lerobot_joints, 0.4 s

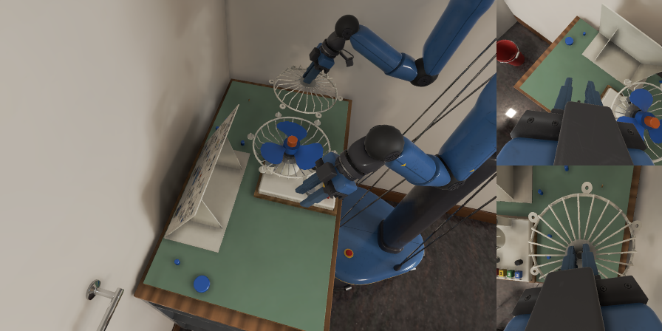R joints -4 -5 125 4 -96 -10, 470 -176 1052, 40 9 -91, 25 -97 1, 15. L joints 27 -10 144 0 -93 0, 410 385 1147, 57 29 -77, 45 -89 0, 28. Torso joints 827. Base. Camera 453 770 1806, 14 -55 -82, -97 -26 0
{"right_j1.pos": -3.6, "right_j2.pos": -4.6, "right_j3.pos": 125.1, "right_j4.pos": 3.9, "right_j5.pos": -96.2, "right_j6.pos": -10.0, "right_grip.pos": 16, "left_j1.pos": 27.3, "left_j2.pos": -10.5, "left_j3.pos": 143.7, "left_j4.pos": 0.2, "left_j5.pos": -93.2, "left_j6.pos": -0.1, "left_grip.pos": 29, "t1.pos": 826.6, "forward.pos": 0.0, "left.pos": 0.0, "turn_left.pos": 0.0}

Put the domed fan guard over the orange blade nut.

{"right_j1.pos": -13.7, "right_j2.pos": 4.8, "right_j3.pos": 127.8, "right_j4.pos": 0.3, "right_j5.pos": -106.7, "right_j6.pos": -1.2, "right_grip.pos": 0, "left_j1.pos": 27.4, "left_j2.pos": -10.5, "left_j3.pos": 143.7, "left_j4.pos": 0.3, "left_j5.pos": -93.2, "left_j6.pos": -0.2, "left_grip.pos": 29, "t1.pos": 826.6, "forward.pos": 0.0, "left.pos": 0.0, "turn_left.pos": 0.0}
